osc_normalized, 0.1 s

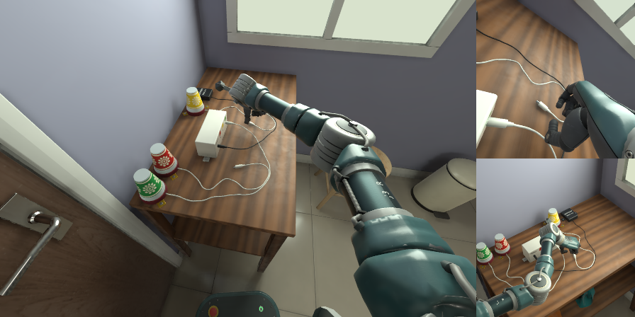R 744 -91 57, -1 1 -100, 84 -54 -1, 12, tips 17 28 106, 17 67 108, 6 43 74, -10 40 66, -22 39 59. Camera 130 -6 584, 62 -3 -79, -5 -100 0

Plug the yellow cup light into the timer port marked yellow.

[0.033, -0.023, -0.014, -0.001, 0.002, -0.040, 0.74, 0.000, 0.000, 0.000, 0.000, 0.000, 0.000, 0.000, 0.000, 0.000, 0.000, 0.000, 0.000, 0.000, 0.000, 0.000]
